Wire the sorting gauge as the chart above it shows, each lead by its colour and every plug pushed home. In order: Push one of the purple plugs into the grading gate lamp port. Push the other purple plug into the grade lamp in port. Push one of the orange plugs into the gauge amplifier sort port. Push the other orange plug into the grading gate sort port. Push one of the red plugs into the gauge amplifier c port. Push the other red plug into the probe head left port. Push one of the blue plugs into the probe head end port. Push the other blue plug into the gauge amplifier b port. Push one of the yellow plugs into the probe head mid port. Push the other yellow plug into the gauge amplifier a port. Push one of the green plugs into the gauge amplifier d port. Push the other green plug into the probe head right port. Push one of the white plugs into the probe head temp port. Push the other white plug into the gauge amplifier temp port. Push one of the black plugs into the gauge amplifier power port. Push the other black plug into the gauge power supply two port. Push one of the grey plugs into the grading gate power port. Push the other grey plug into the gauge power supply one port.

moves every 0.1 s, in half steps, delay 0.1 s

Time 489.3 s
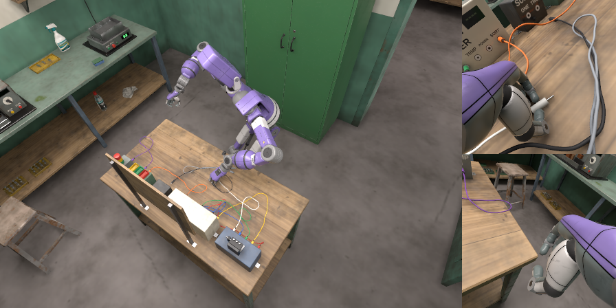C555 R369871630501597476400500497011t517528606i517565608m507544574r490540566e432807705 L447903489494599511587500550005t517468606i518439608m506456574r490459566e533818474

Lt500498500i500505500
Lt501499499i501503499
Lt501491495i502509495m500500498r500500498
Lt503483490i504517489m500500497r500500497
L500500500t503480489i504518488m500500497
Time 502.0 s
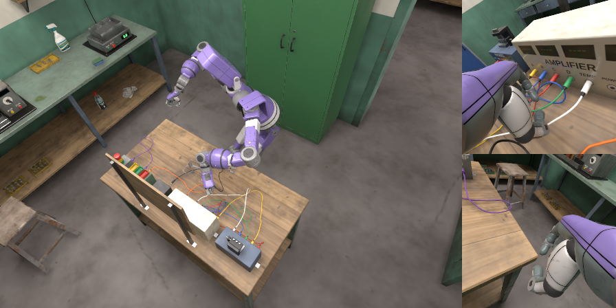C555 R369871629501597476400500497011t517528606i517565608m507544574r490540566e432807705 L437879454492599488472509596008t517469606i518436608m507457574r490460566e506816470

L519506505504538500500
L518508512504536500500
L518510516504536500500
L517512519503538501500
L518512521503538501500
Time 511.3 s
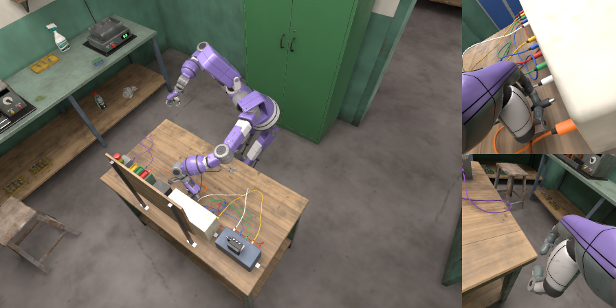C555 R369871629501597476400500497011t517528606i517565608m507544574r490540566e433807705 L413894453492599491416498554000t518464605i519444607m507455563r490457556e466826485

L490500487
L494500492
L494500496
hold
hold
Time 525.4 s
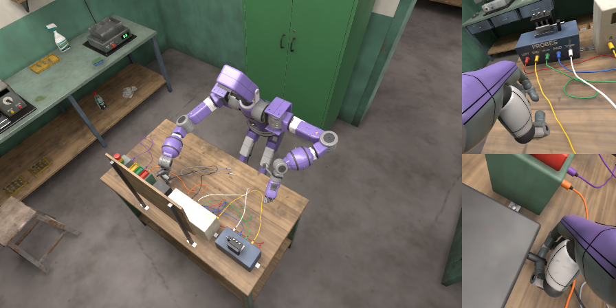C555 R371894481525590465431542559000t517536605i519556608m507545563r490542556e404835553 L522871436476597505522500598009t517470607i518436608m506456574r490459566e609811485

hold
R495498493
R493498490
R494498487
R494496485
R494496485
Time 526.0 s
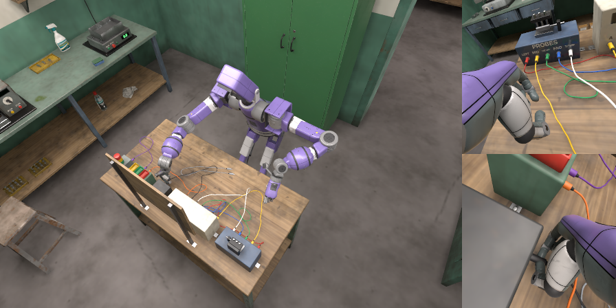C555 R370894480525590465431542559000t516536605i519556608m507545563r490542556e405834551 L523871436476597505522500598009t517470607i518436608m506456574r490459566e609811485

R494496485
hold
hold
hold
R499498494t503514492i503485491
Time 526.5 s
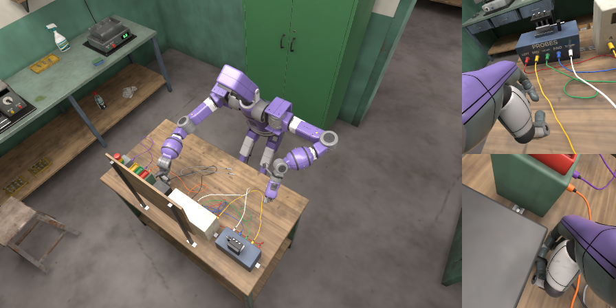C555 R369894479525590465431542559000t516536605i519556608m507545563r490542556e406834549 L523871436476597505522500598009t517470607i518436608m506456574r490459566e609811485

R499500498t501505497i501494497
R499500498502500499500t500499500i500501500
R499500498t500499500
Rt500498500i500502499
R501500502t500498500i500501499
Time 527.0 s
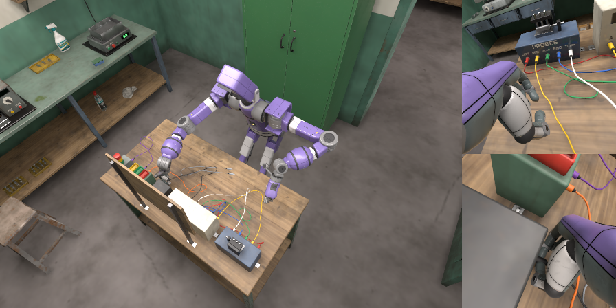C555 R369894479525590465431542559002t516535606i518558608m507545563r490542556e406834549 L523871436476597505522500598009t517470607i518436608m506456574r490459566e609811485

R501488508t500494501i499506499m500500502r500499501
R501476517t501493501i499508500m500499505r500499505
R507462536t501496500i499506500m500500506
R519456550500498500500m499500506r500499506e462494573
R537456565500496500500t501501500m499500506r500499505e461494586
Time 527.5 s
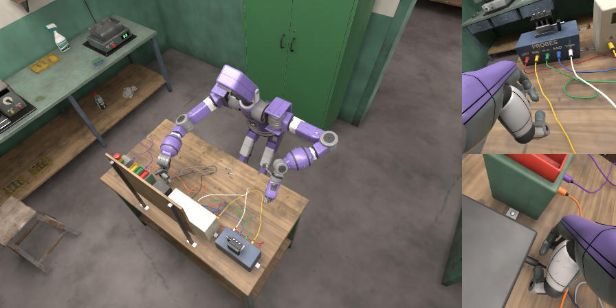C555 R370889483524591465431541559012t516528606i517566608m507544567r490541560e403833555 L522871436476597505522500598009t517470607i518436608m506456574r490459566e609811485

R553460569503490501500r500499504
R566472552503478503500m500500502
R570490531504468505500m500500502r500500501
R566500513507464506500
R564504507507462506500
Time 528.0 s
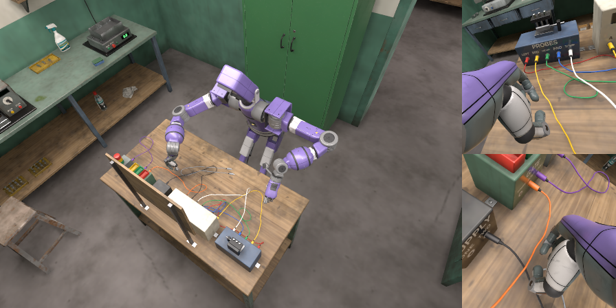C555 R384881497526592470422538549012t517528606i517566608m506544573r490540565e396833574 L523871436476597505522500598009t517470607i518436608m506456574r490459566e609811485

R563506504505462507500
R560506503503462507500
R560506503501464508500
R560506503501464508500e499500503
R560506503501464508500e500498500
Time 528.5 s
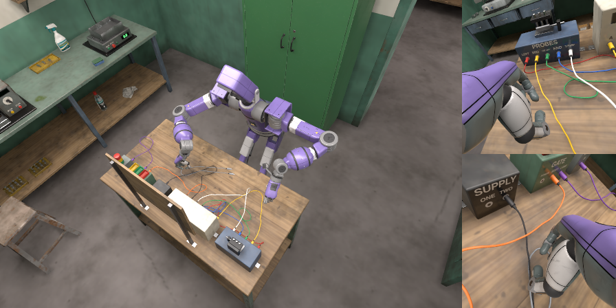C555 R400882499527595483407530520011t517528606i517566608m506544574r490540566e396835575 L522871436476597505522500598009t517470607i518436608m506456574r490459566e609811485

R560504503501462506500
R562504502501462506500
R563506504499464509500
R562506502499464507500
R560506503499464507500
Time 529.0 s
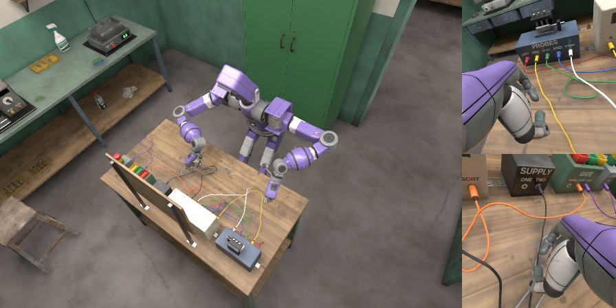C555 R417884500523597492403522487011t517528606i517566608m506544574r490540566e397836575 L522871436476597505522500598009t517470607i518436608m506456574r490459566e609811485

R562506502497462508500
R562506502497462508500
R560506503497464508500e503502488
R560504503496464506500e503502486
R562504502494462507500e505506487
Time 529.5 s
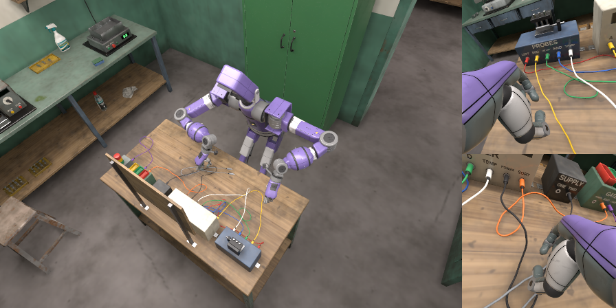C555 R433885501517598497412514455011t517528606i517566608m506544574r490540566e398838572 L522871436476597505522500598009t517470607i518436608m506456574r490459566e609811485

R563506504494464507500e507510486
R563506504493464505500e509508485
R562506502495464504500
R560506503493464505500
R560506503493464505500
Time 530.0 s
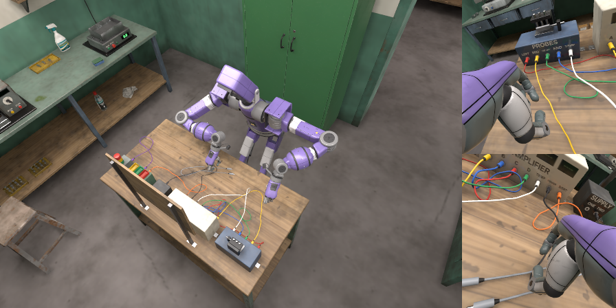C555 R449887501513599497432506427011t517528606i517566608m506544574r490540566e400840568 L522871436476597505522500598009t517470607i518436608m506456574r490459566e609811485

R551504502494470502500
R542504502494476502500
R520502500496486502500
R506500499
R500500500
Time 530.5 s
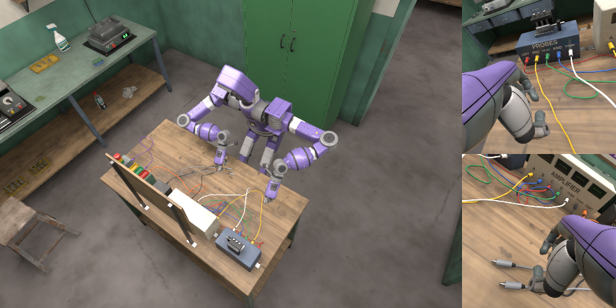C555 R461888502510599494452500412011t517528606i517566608m506544574r490540566e402842565 L522871436476597505522500598009t517470607i518436608m506456574r490459566e609811485

hold
Rt500497500i500503500
Rt499491500i499508500
Rt498487502i498513502
Rt497485509i498516510
Rt498487513i499510512
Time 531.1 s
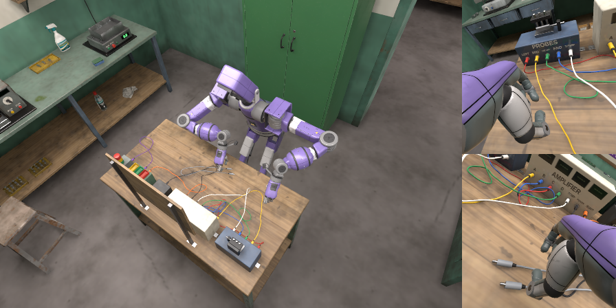C555 R461888502510599494452500412023t516521607i516574608m506544574r490540566e402842565 L522871436476597505522500598009t517470607i518436608m506456574r490459566e609811485

Rt499492510
Ri500503504
Rt499499501
Rt501498501
hold
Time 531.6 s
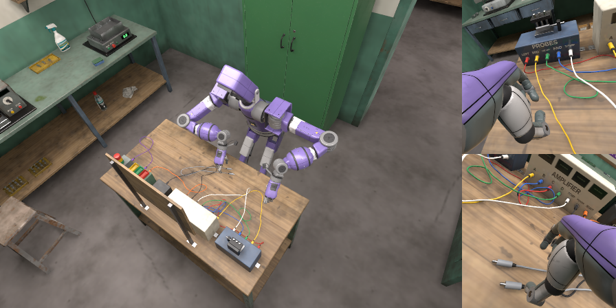C555 R461888502510599494452500412042t514508620i515586621m506544574r490540566e402842565 L522871436476597505522500598009t517470607i518436608m506456574r490459566e609811485

R502500499
R508502492496492502500
R514506483491484504500e501498493
R520508476487478506500e503500492
R525510472483474505500e505504496
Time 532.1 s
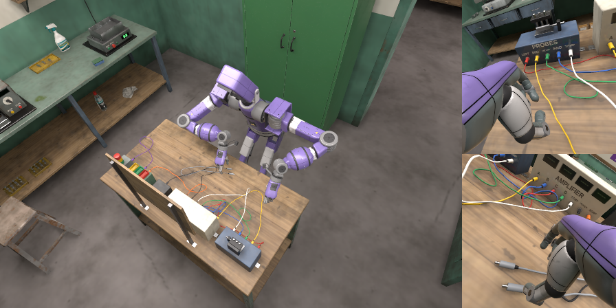C555 R462888500509599492457497410044t515506620i515587621m506544574r490540566e402842564 L522871436476597505522500598009t517470607i518436608m506456574r490459566e609811485

R529514470481472506500e506506498
R528518473483474505500
R518526481488482503500
R508534492494492501500
R501530497
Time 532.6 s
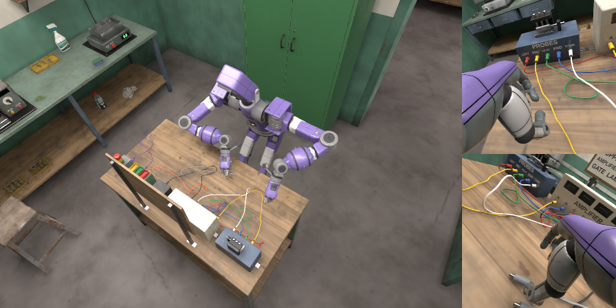C555 R468892493507598481477483404044t515506620i515587621m506544574r490540566e404845563 L522871436476597505522500598009t517470607i518436608m506456574r490459566e609811485

R499522498
R497512488
R495504478t498500500
R494504470
R491504469500500500500e502492484
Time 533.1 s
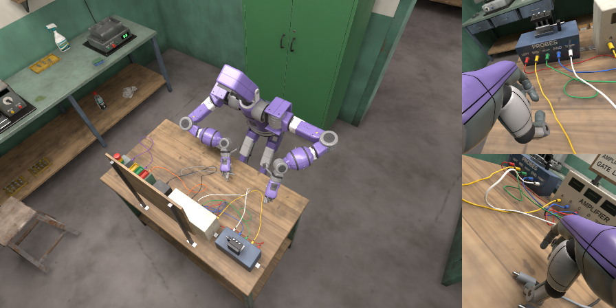C555 R469897490508597479479481404044t515506620i515587621m506544574r490540566e405847563 L523871436476597505522500598009t517470607i518436608m506456574r490459566e609811485

R491504469e500490485
R492504471t500501500e501494487
R494504481
R497502493
R497488499
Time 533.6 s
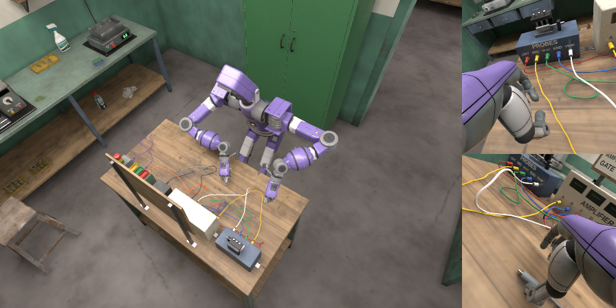C555 R467897483508598480479482404044t514506620i515587621m506544574r490540566e406845559 L522871436476597505522500598009t517470607i518436608m506456574r490459566e609811485

R497476499
R500478500
hold
Rt501500500
hold
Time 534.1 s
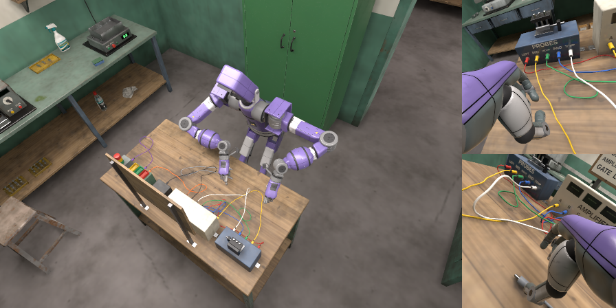C555 R467894483508597479479481404044t515507620i515587621m506544574r490540566e405843559 L522871436476597505522500598009t517470607i518436608m506456574r490459566e609811485

Rt501501498i500497496
Rt501507490i501492487
Rt501512487i501489488
Rt500511489i501490492
Rt501510495i501490498
Rt501508498i501494499
Rt501508500i501494500
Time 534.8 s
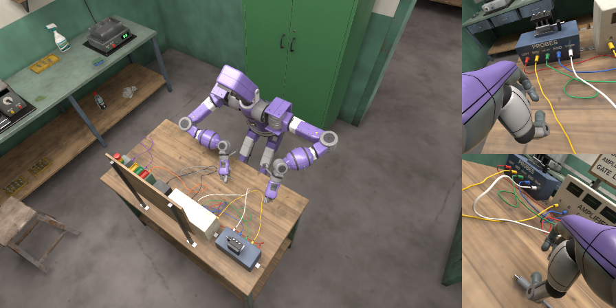C555 R467894483508597479479481404023t516520607i516573608m506544574r490540566e405843559 L522871436476597505522500598009t517470607i518436608m506456574r490459566e609811485

Rt500501500i500498499
Rt500503498i501492497m500500498r500500498
Rt500497500i500498500m500499500r500500501
Rt501502500i500499501r500500501
Rt501504499i501496499m501500500r500500501
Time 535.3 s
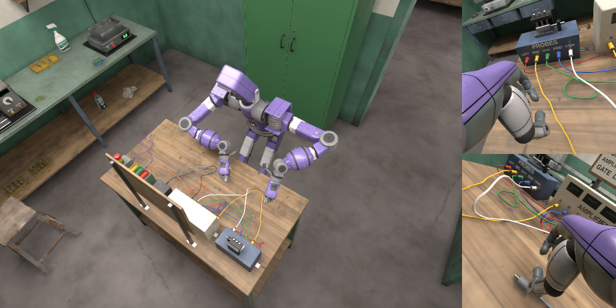C555 R467894483508597479479481404013t517526606i518564606m506544573r490540565e405843559 L522871436476597505522500598009t517470607i518436608m506456574r490459566e609811485

Rt501512496i502489495m500500497r500500497
Rt499500500i500499500m500501500r500500499
R498498501t500498501i499505502r500500501
R490492507506500498500t500495502r500500502
R480486515512500497500t500498501m500500501
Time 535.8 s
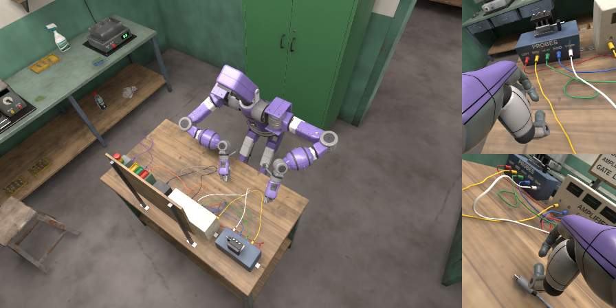C555 R467894483508597479479481404008t517530605i518562606m506544573r490540565e405843559 L522871436476597505522500598009t517470607i518436608m506456574r490459566e609811485

R471482523516500497500
R464478528520500496500e473452518
R469478524520498496500
R476480519515498496500
R488490512
